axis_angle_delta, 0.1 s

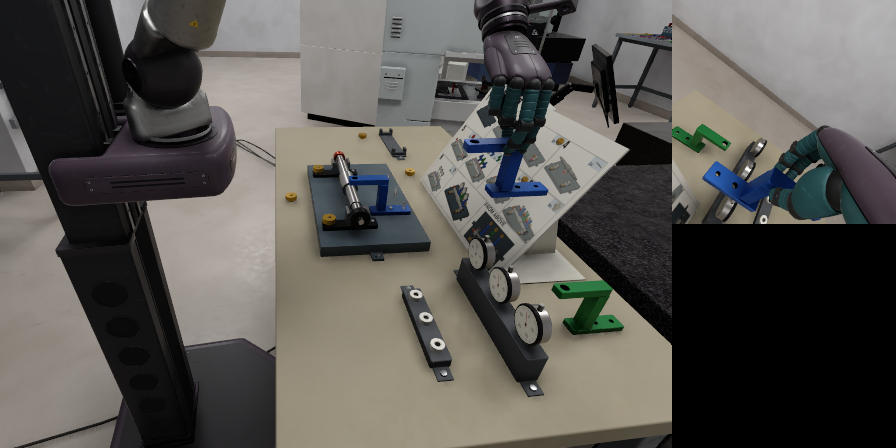R 553 -240 1144, 0 -5 -100, -9 -99 5, 16, tips 15 37 126, 22 68 128, 2 67 130, -10 40 66, -21 39 60. Base. Camera 186 -699 1331, 20 81 -55, 98 -22 4

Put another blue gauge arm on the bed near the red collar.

position: -1.8 6.4 -0.6; rotation: 0.70 0.71 0.01 0.2; gripper: 0.1; thumb: 0.2 3.4 -1.5; index: -0.1 -1.8 -0.5; middle: 0.1 -1.5 -0.6; ring: 0.0 0.0 0.0; little: 0.0 0.0 0.0
base: 0.0 0.0 0.0
